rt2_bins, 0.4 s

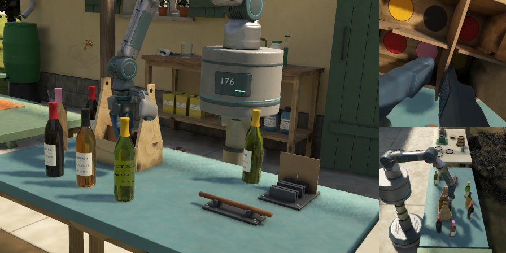R 530 -285 96, -8 3 -100, 30 95 0, 14. Base. Camera 1917 372 514, -93 -29 -23, -30 95 4

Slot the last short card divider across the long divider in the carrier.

0 132 132 167 129 128 128 193 128 128 128
